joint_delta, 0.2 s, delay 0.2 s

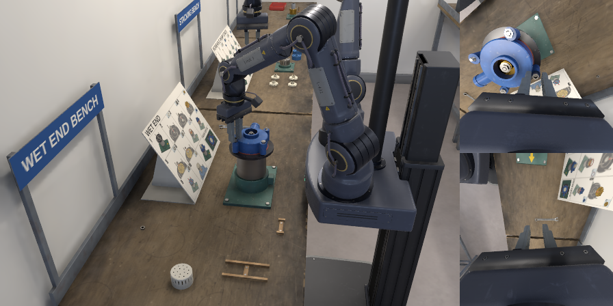R joints -16 5 -15 84 -19 92 82, 402 -307 402, 0 0 -100, 99 15 0, 25. L joints -41 30 -15 103 -12 58 1, 407 48 225, 0 0 -100, 56 83 0, 21. Torso joints 528. Base. Camera 181 1218 888, 18 -84 -52, -98 -19 -3

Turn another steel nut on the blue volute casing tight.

R500500500499500501500500 L396523360498585493975500 B500500500
